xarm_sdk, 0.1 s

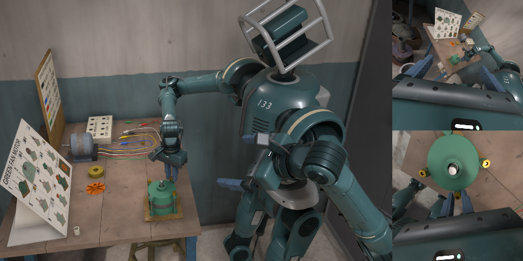R 360 -143 110, 0 0 -100, 63 -77 1, 18. L 346 343 505, 39 -81 -43, -72 -56 40, 110. Base. Camera 653 940 973, -29 -81 -51, -94 34 0
right.set_servo_cartesian([360.3, -143.5, 110.2, 179.7, 0.0, 39.4])
right.set_gripper_position(139)
left.set_servo_cartesian([346.4, 343.0, 505.1, 136.8, -54.0, -14.9])
left.set_gripper_position(850)
base.move(0.0, 0.0, 0.0)

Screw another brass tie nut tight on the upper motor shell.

right.set_servo_cartesian([360.2, -143.5, 110.2, 179.7, 0.0, 66.4])
left.set_servo_cartesian([346.0, 343.0, 505.4, 136.8, -54.0, -14.9])
base.move(-0.1, -0.1, 0.0)
